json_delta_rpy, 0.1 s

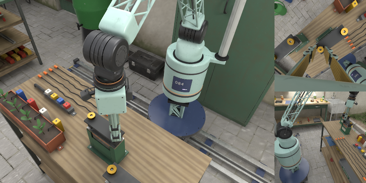R 838 -170 1054, 0 0 -100, -92 -40 0, 37. Base. Camera 1239 35 1695, -67 -21 -71, -30 95 0

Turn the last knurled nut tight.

{"arm": {"rotation": {"roll": 0.1, "pitch": -0.2, "yaw": 8.9}}}
